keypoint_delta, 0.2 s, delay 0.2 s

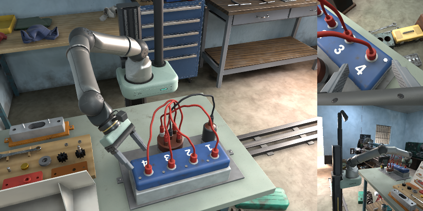R -75 646 563, 60 73 -31, -46 -1 -89, 80. Base. Camera 819, 0 61 79, 100 1 0

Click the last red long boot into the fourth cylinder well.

R469461591497504490484505497 B500500500
